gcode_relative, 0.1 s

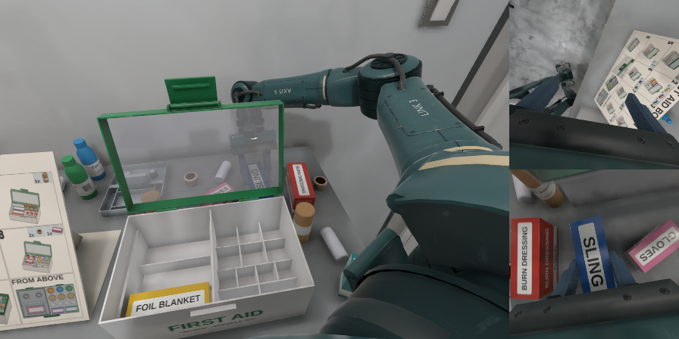R 451 -350 59, -41 19 -89, 43 90 0, 48. L 431 334 375, 0 1 -100, 94 -34 0, 110. Base. Head -39 41. Camera 95 -53 492, 59 -48 -66, -63 -78 0

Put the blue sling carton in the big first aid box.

T1 G91 G1 X0.0 Y-0.1 Z7.1 A0.0 B0.0 C0.0 S43.8
